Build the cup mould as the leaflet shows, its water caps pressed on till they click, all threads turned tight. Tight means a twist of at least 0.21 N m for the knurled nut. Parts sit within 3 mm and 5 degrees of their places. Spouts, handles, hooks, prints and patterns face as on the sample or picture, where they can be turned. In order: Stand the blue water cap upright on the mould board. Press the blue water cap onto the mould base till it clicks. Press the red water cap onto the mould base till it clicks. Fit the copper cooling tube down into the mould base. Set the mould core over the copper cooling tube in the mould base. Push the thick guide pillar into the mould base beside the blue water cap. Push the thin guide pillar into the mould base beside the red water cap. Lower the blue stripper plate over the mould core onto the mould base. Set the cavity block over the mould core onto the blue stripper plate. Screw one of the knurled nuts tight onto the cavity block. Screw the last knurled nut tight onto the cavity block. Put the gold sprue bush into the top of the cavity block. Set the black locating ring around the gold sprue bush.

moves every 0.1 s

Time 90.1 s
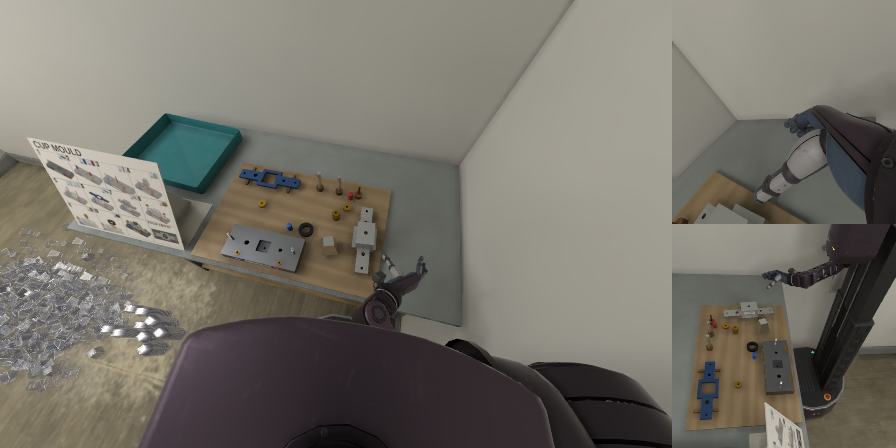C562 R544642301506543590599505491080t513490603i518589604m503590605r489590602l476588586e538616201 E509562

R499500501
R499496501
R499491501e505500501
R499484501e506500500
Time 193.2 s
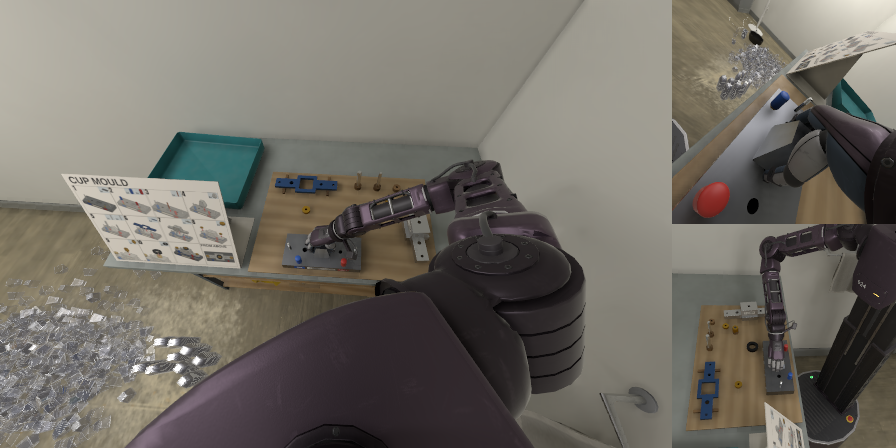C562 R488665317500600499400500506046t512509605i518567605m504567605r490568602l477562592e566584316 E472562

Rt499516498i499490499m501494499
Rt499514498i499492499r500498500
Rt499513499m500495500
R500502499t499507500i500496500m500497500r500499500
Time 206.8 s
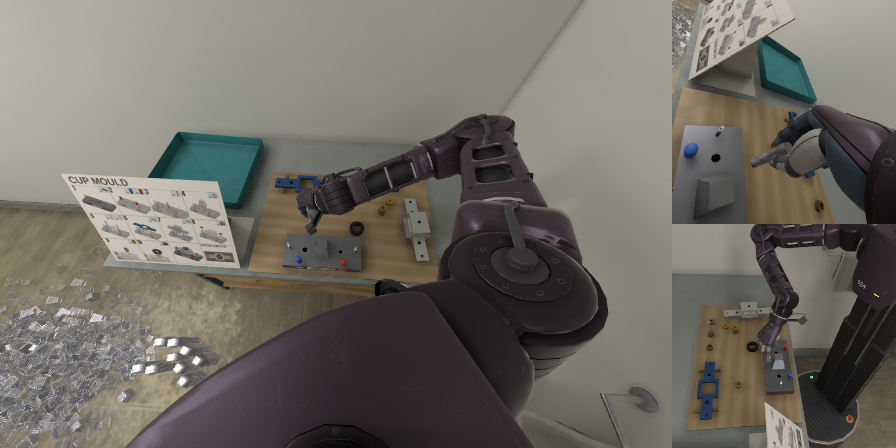C562 R482632329500600500428500570009t513527604i520549605m505548605r491536548l482535543e560569326 E472562

R480527469e474529498
R487530480e482525495
R493527489e490518494
R497520495e495512495
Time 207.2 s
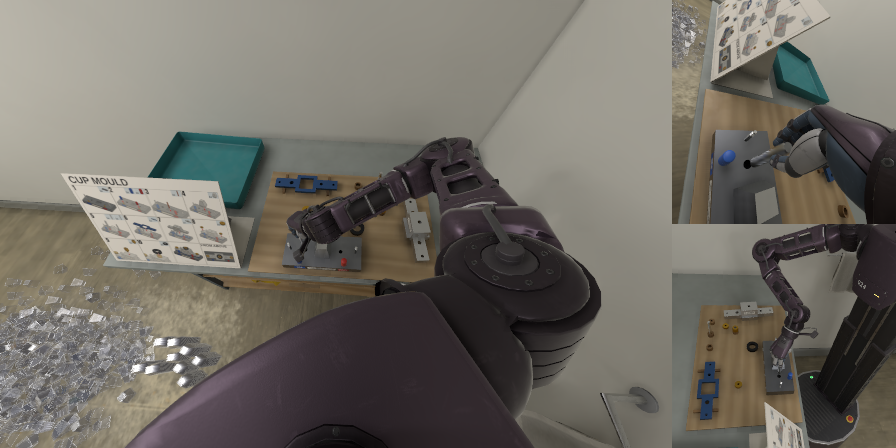C562 R474644318500600500428501570009t513527604i520549605m505548605r491536548l482535543e552579325 E472562

R499511498e499505498
hold
hold
hold
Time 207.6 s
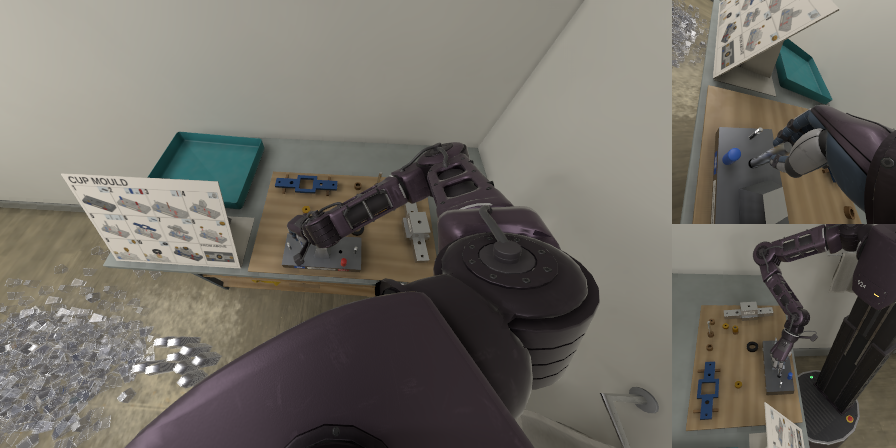C562 R474647318500600500428500570009t513527604i520549605m505548605r491536548l482535543e551581324 E472562

hold
R500499498501500501500
R500500498502500502500
R500502498
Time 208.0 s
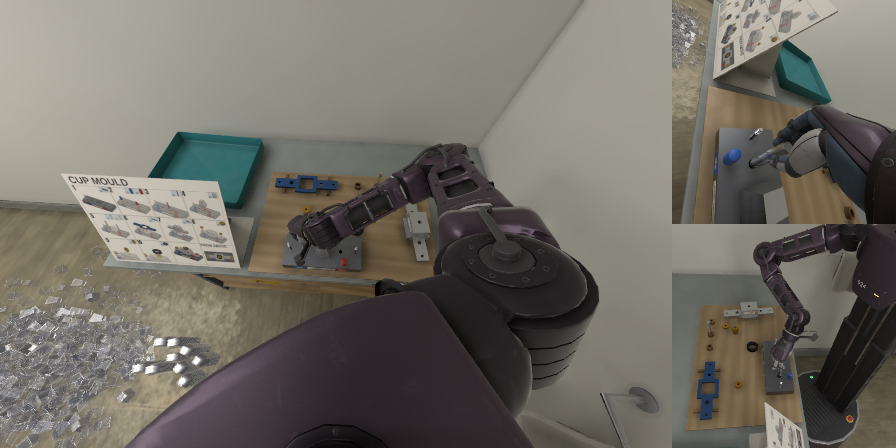C562 R474647318499600501428499570009t513527604i520549605m505548605r491536548l482535543e552581324 E472562

R499503499
R499504499
R499504499
R500504499i499494498
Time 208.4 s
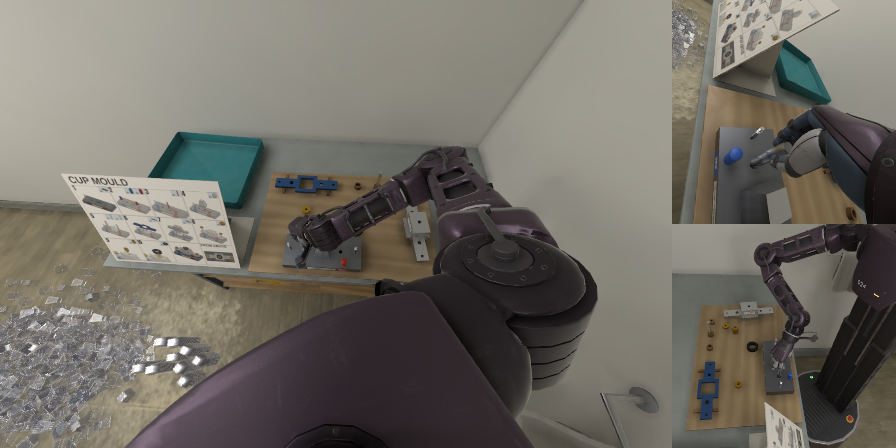C562 R474648318499600501428498569009t513527604i520549605m505548605r491536548l482535543e552582323 E472562

R500503499
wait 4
R499500499
hold
hold
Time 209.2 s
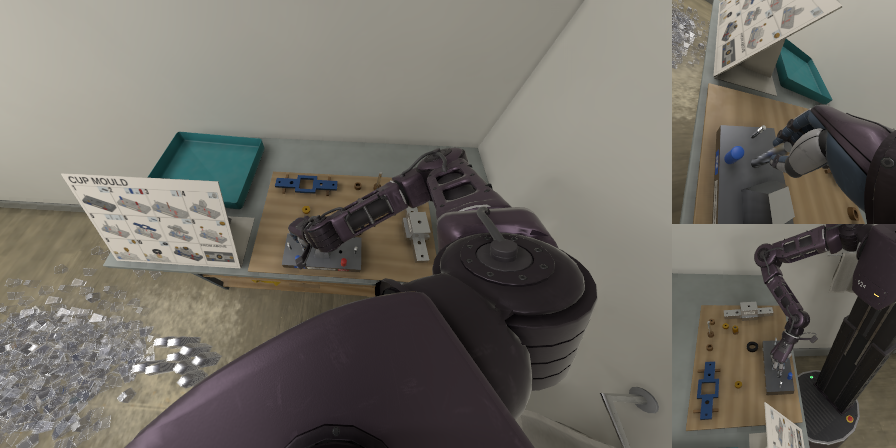C562 R474650318499600501428498569009t513527604i520549605m505548605r491536548l482535543e552583323 E472562

hold
R499500499
R499501499
R499502499
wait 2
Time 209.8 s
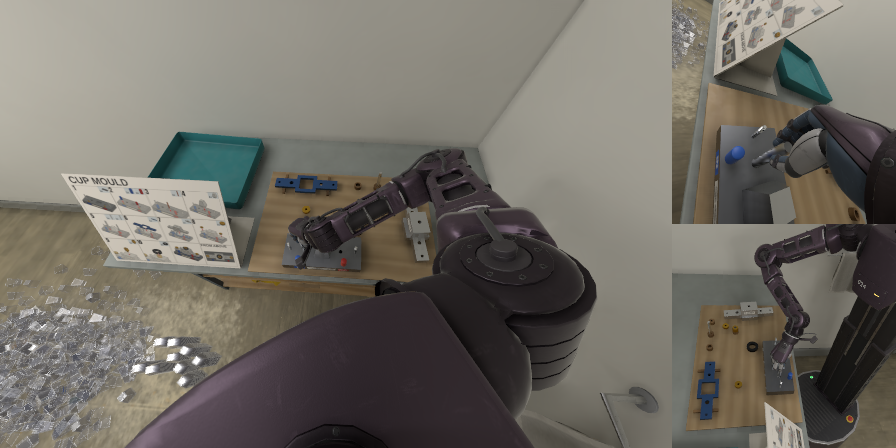C562 R474650318499600501428498569010t513526604i520549606m505548605r491536548l482535543e552583323 E472562

hold
Rt500504499i499497499m500499500
Rt500499500i500499500m500499500
Rt500498500i500502500m500502500
R500500499t500496500i500504500m500504500
Rt500490500i501513500m500513500r500500501l500500501
Ri500513499m500513500r500499504l500499503
Rt500495500i500509500m500509500r500499503
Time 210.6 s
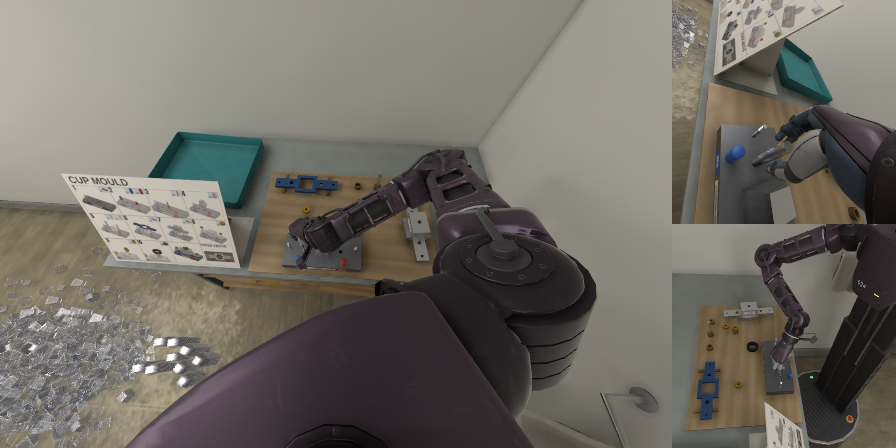C562 R474650318499600501428498569031t512517604i521561605m505560605r491535550l481534545e552583323 E472562

Ri499503500r500498505l501499504
R499498500m501500500r500499504
R499496500i500499500r500499504l500500502
R499492499r500500502l500500501
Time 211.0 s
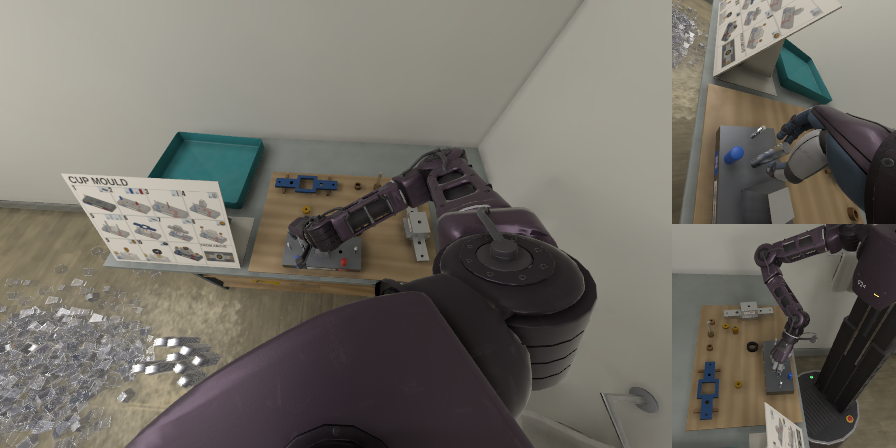C562 R474649318499600501428498569032t513517604i520562605m505561605r491534554l482534548e552583323 E472562

R500488499l500500501
R500485499r500500501
R499485499
R499487499l500500501
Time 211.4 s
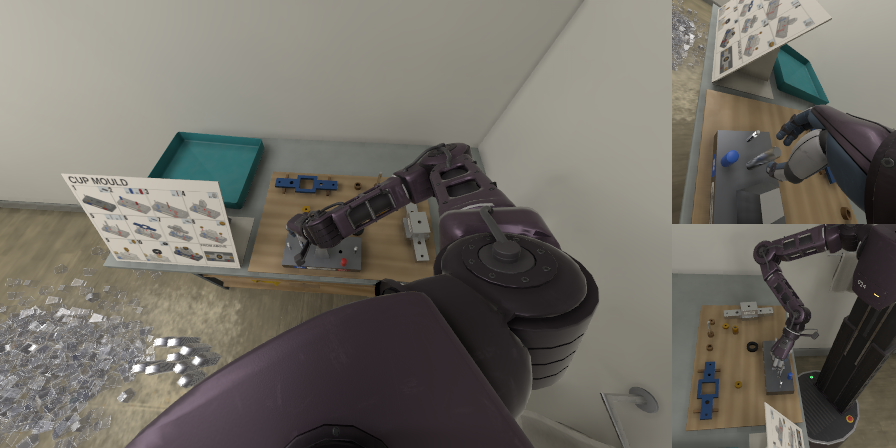C562 R474644318499600501428498569032t513517604i520562605m506561605r491534555l482533549e553581324 E472562

R499490500
R499493499
hold
Rl501499500
